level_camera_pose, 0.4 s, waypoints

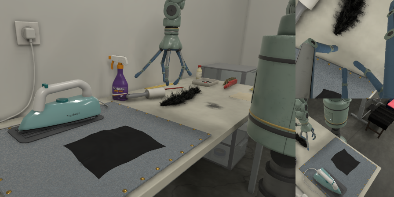R 98 196 945, 0 100 -1, 37 -1 -93, 52, tips 0 -37 192, 135 -44 168, 17 24 192, -17 24 192, -135 -44 168. Camera 324, 1 28 96, 100 -3 0
R524549486500600499537499407052t500500500i500500500m500500500r500500500l500500500

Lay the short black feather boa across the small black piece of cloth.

R527563502500600500557500418032t500509499i503499497m497496499r503496499l497499497
